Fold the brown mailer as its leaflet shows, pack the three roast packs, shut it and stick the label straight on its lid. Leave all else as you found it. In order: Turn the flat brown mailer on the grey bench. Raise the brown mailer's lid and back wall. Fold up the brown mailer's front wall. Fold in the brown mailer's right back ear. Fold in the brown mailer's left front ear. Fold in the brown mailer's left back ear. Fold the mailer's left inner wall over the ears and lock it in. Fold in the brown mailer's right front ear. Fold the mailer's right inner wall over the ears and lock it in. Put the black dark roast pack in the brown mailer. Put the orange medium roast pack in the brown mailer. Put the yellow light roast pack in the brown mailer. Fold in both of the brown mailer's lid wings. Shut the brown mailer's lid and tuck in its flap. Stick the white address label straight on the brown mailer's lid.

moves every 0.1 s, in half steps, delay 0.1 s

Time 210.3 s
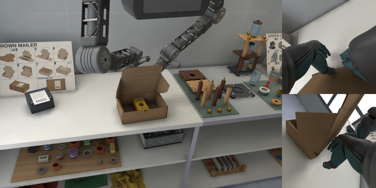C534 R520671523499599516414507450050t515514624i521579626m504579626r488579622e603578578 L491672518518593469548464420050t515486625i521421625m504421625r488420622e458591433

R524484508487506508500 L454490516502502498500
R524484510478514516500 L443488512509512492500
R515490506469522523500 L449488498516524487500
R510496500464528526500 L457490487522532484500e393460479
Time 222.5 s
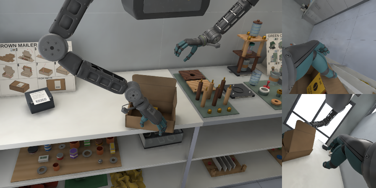C534 R560632542447582479424443470050t515515624i521579625m504579625r488580622e650532557 L517683449503597526409492540079t515501624i521406625m504406625r488405622e418587449

L508502535500494500500
L517500544500486500500
L526500560500478500500
L529500576500470500500
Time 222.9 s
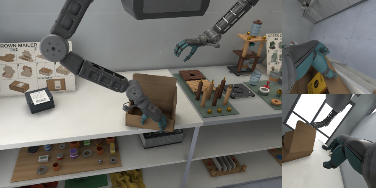C534 R560632542447582479424443470050t515515624i521579625m504579625r488580622e650532557 L518684455502597526407492536079t516501624i521406625m504406625r488405622e419588451

L527500591500464500500
L524500597502460500500
L520500604502460500500
L512500606500462500500
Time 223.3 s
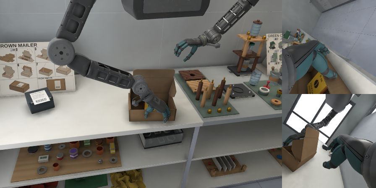C534 R560632542447582479424443470050t515515624i521579625m504579625r488580622e650532557 L524684474495597525401492510079t516501624i521406625m504406625r488405622e427592449

L497500604500470500500
L484500598502478500500
L474500589
L472500578
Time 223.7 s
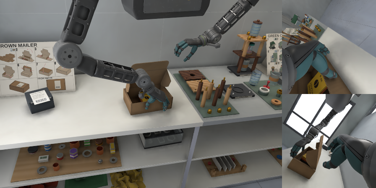C534 R560632542447582479424443470050t515515624i521579625m504579625r488580622e650532557 L523684493490597524401492491079t516501624i521406625m504406625r488405622e429594452

L474500563
L481500546
L490500522
hold
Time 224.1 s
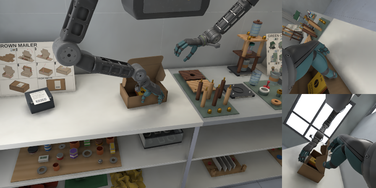C534 R560632542447582479424443470050t515515624i521579625m504579625r488580622e650532557 L518684506490596524401492490079t516501624i521406625m504406625r488405622e426595461

hold
hold
R489494496 L492486475t499494500i500506500m500506500r500506500
R474488490 L477472449t499488500i500512500m500512500r500512500
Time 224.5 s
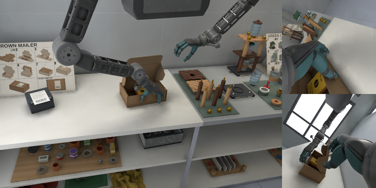C534 R560632542447582479424443470050t515515624i521579625m504579625r488580622e650532557 L518684507490596524401492490079t516501624i521406625m504406625r488405622e425595462

R458482481502502498500 L440456435498502500500t500488500i500512500m500512500r500512500
R452478478501504496500 L406446447t500498500i500501500m500501500r500506500
R448476478501504496500 L384442461t501489500i500506500m500503500r500504500
R448480478502504498500 L383448467496492501500t500497500i500504500m500503500
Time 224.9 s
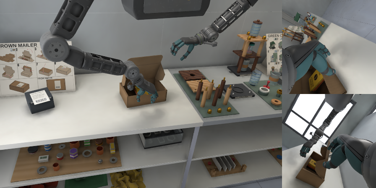C534 R553629539448583480422444471050t515515624i521579625m504579625r488580622e650532557 L507676497490597524401492491057t515490624i521417626m504417625r488418622e414586454

R448484478 L390462484490474500500t500497500
R446490481 L396476499486456498500t500492499i500506500m500504500
R444496481 L398484509484446499500t500501500i500500499m500501500
R444504481 L398486509484444501500t500502500i500499500
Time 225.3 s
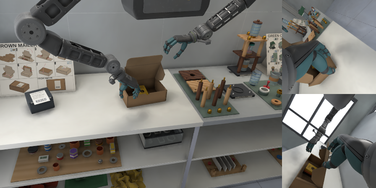C534 R542626535448584482421445471050t515515624i521579625m504579625r488580622e648536559 L485667492488598516403492476047t515484624i521422626m504420625r488420622e399568448

R453504484 L415488510486454500500i500497500
R464504490 L435492509490466500500
R483502495 L466496506494480501500
L488498500
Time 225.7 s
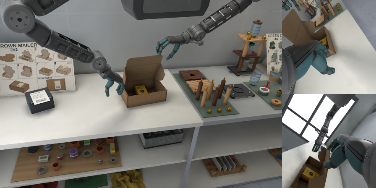C534 R533626532448584482421445471050t515515624i521579625m504579625r488580622e644544563 L467665494485599502416488447049t515485624i521421625m504421625r488420622e394557445

hold
hold
R497510505 L496500515498490500500
R497518507500502498500 L492498528496478499500
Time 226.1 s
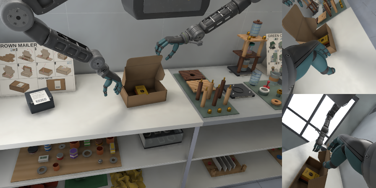C534 R532626531448584482421445471050t515515624i521579625m504579625r488580622e644545563 L465664494484599500418487444050t515485624i521421625m504421625r488420622e394556444

R502520498 L487496545494464499500
R507516483501500496500 L484496551494458499500
R512518465504500489500 L483496556494454499500e511522504
R515522457507500483500 L483496558492454501500
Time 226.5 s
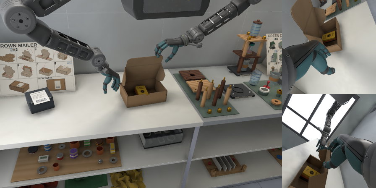C534 R532630531449584482420446472050t515515624i521579625m504579625r488580622e643547563 L463664501486599493432485428050t515486624i521421625m504421625r488420622e395558444

R517534446508500476500 L483496558492454501500
R521544442511500472500m501498500 L489496555492454499500
R519552442517500471500m502496500 L490498550494456499500
R517554446522500472500i498499500m503494500 L492498550494460501500
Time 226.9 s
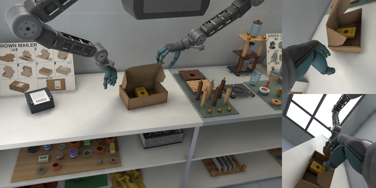C534 R536636521462591487414460469052t515515624i522580625m502584625r488580622e644550560 L460663512490598483458481411050t515486624i521421625m504421625r488420622e398564445

R516558451530502475500m503493500e499552445 L496498547492460501500
R514566451538504475500i498500500e497560434 L500498551490458500500
R512572453545508478500m501495500e490566418 L504500550490456500500
R511578458548510482500i501500500m500499500 L507502552490454500500
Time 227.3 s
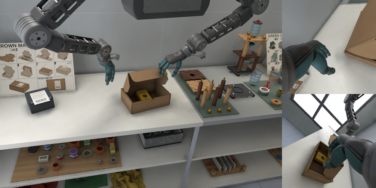C534 R539647511478597506408481464049t515514624i520579625m505578625r488580622e644560549 L460663522496597476486475404050t515486624i521421625m504421625r488420622e404573446

R509578466547510488500m499502500 L509500553490454500500
R505576471545508492500m499503500 L511500553490454500500
R502568477540506495500 L510500547490460500500
R501556484531504501500 L506502537492468499500
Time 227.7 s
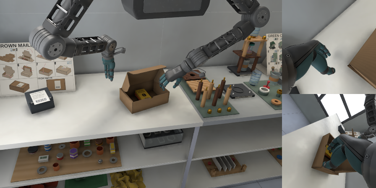C534 R542663505488592538405502468049t515514624i521579625m504578625r488580622e640572531 L462663532506595469517468407050t515486624i521421625m504421625r488420622e414585450

R501536492521502503500 L504502524496480501500
hold
L500500500500498500500
hold
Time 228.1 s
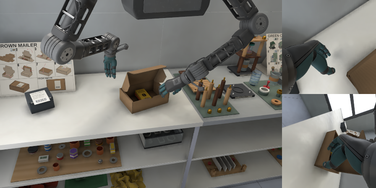C534 R542670503489584553405506470050t515514624i521579625m504579625r488580622e636577523 L463663538512593466532465412050t515486624i521421625m504421625r488420622e420590454

hold
R507498505492502499500 L488488492
R520492511480502499500 L470472477
R534484521465504498500 L466464467507508495500
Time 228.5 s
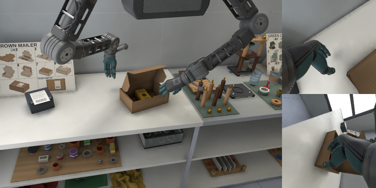C534 R543670503489585551405506470050t515514624i521579625m504579625r488580622e637577523 L462662537512593466531464412050t515486624i521421625m504421625r488420622e420589453

R545480525455504495500 L482468463520520486500
R548476532449504496500 L502474461531530479500
R545472539449502500500 L511478460534534476500e433406461
R536468547454496506500 L516480463533532478500
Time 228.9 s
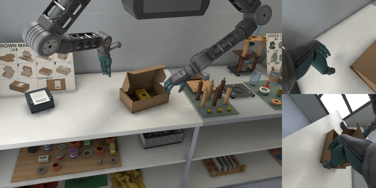C534 R551667507492597525404499472050t515514624i521579625m504579625r488580622e643567535 L458656530516596476518473405050t515486624i521421625m504421625r488420622e408576444

R527464554462488515500 L515482469529530481500
R522462557469484519500 L515484471525526482500
R516462558471484521500 L514486473523524482500
R512464559473484521500e496456549 L511486472523524482500
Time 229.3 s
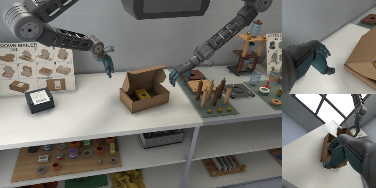C534 R557659516484599497407483468050t515514624i521579625m504579625r488580622e646553551 L462652524526596492494493400050t515486624i521421625m504421625r488420622e399561440

R508464558471484521500e497468533 L511486472525526482500
R495462558466486524500e493490521 L513486469527528479500
R476460561462490529500 L516484465531532477500
R455460560459496531500 L514482463534534476500
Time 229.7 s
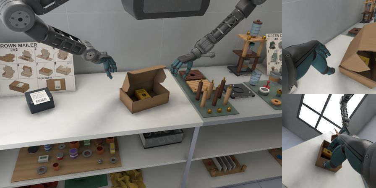C534 R557651527470592474414462465050t515514624i521579625m504579625r488580622e645547559 L465649519538593503477513404050t515486624i521421625m504421625r488420622e395553439

R440464551457498532500 L516480461534534476500
R427472537460500529500 L516480463534534476500
R420480519468502526500 L518480464534534476500
R426492492480502515500 L518482464534536476500
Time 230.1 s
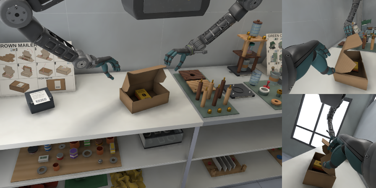C534 R546643537453572450426436478050t515514624i521579625m504579625r488580622e640556563 L469645511554583513459540418050t515486624i521421625m504421625r488420622e395550438

R439502476 L521484468533536476500
R464506478 L533488478529532477500
L547492490525526480500
R502500498 L558498508514516487500
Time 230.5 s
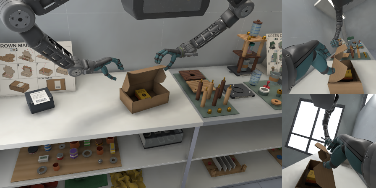C534 R533642534448564444431430485050t515514624i521579625m504579625r488580622e633565564 L473641505570570516450563441050t515486624i521421625m504421625r488420622e396555439

L558504521
L538504520500500500500
hold
hold
